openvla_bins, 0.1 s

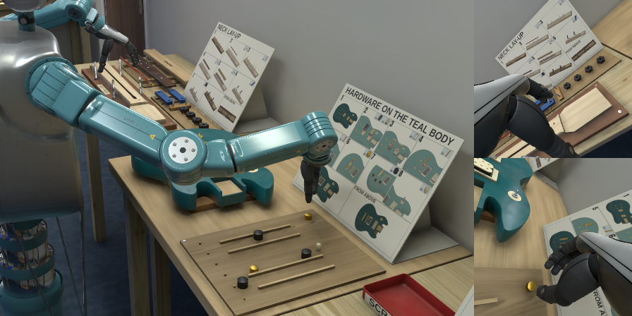R 171 81 1480, -2 91 42, 21 -40 89, 29, tips 15 25 124, 24 69 126, 7 69 126. L -373 -288 1986, -1 91 41, -85 21 -49, 96, tips 15 12 123, 21 -106 124, 4 -106 125. Base. Camera 1612, 1 -91 -41

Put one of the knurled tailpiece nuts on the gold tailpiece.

128 130 129 128 129 128 77 128 128 128 128 128 128 128 128 128 128 128 128 128 128 128 255 128 128 128 128 128 128 128 128 128 128 128 128
